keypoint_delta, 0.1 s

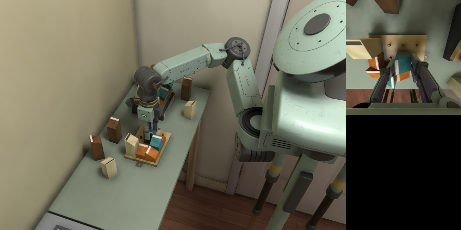R -72 866 814, 0 100 0, 32 0 95, 36. Base. Camera 932, 1 69 72, 100 -2 0

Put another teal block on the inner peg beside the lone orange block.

R500499500497501490503501510 B500500500
